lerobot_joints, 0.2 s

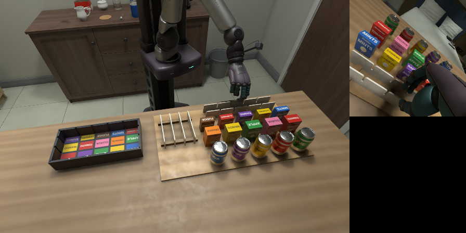R joints -24 14 -3 118 -62 29 93, 508 98 83, 8 -2 -100, 94 -34 8, 18, tips 15 30 124, 23 63 125, 6 64 126, -10 40 66, -21 39 60. Torso joints 560. Base. Camera 905 -419 623, -59 31 -74, 49 87 -3
{"j1.pos": -24.0, "j2.pos": 13.8, "j3.pos": -2.7, "j4.pos": 118.1, "j5.pos": -62.3, "j6.pos": 28.8, "j7.pos": 92.8, "grip.pos": 19, "thumb_x.pos": 15.1, "thumb_y.pos": 30.3, "thumb_z.pos": 124.4, "index_x.pos": 23.4, "index_y.pos": 63.0, "index_z.pos": 125.2, "middle_x.pos": 6.0, "middle_y.pos": 63.8, "middle_z.pos": 125.5, "ring_x.pos": -9.8, "ring_y.pos": 40.0, "ring_z.pos": 66.1, "little_x.pos": -21.5, "little_y.pos": 39.2, "little_z.pos": 59.7, "t1.pos": 560.0, "forward.pos": 0.0, "left.pos": 0.0, "turn_left.pos": 0.0}

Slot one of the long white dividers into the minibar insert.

{"j1.pos": -24.3, "j2.pos": 14.6, "j3.pos": -3.1, "j4.pos": 118.3, "j5.pos": -63.7, "j6.pos": 28.3, "j7.pos": 94.4, "grip.pos": 19, "thumb_x.pos": 15.1, "thumb_y.pos": 30.5, "thumb_z.pos": 124.4, "index_x.pos": 23.4, "index_y.pos": 62.2, "index_z.pos": 125.2, "middle_x.pos": 6.0, "middle_y.pos": 63.8, "middle_z.pos": 125.5, "ring_x.pos": -9.8, "ring_y.pos": 40.1, "ring_z.pos": 65.9, "little_x.pos": -21.3, "little_y.pos": 39.2, "little_z.pos": 59.7, "t1.pos": 560.1, "forward.pos": 0.0, "left.pos": 0.0, "turn_left.pos": 0.0}
